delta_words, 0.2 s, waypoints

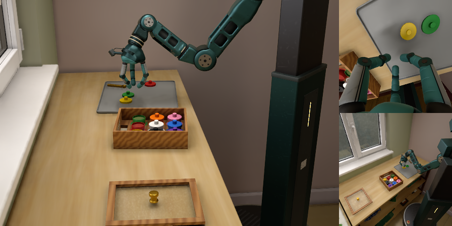R -142 609 1818, 0 100 0, 76 0 65, 26, tips 0 -22 152, 18 11 152, -18 11 152. Base. Camera 710, 0 37 93, 100 0 0

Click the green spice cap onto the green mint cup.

R left 14 down 3 away 51 cw 3 open 1t500500500i500500500m500500500 B500500500
